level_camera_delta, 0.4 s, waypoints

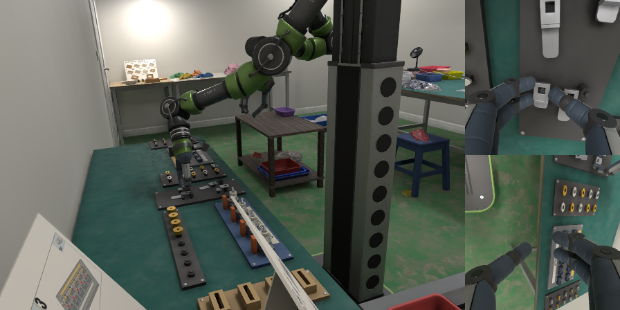R 52 260 1297, -42 88 -22, -78 -48 -40, 26, tips 0 -22 145, 12 21 147, -12 21 147. L -172 426 1016, -1 100 4, 30 4 -95, 14, tips 0 15 145, 12 -17 146, -12 -17 146. Base. Camera 450, -2 31 95, 100 6 0

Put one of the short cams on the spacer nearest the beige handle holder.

R500500500500500500499i500500500m500500500 L514403477501500509486t500491496i500508497m500508497 B500500500
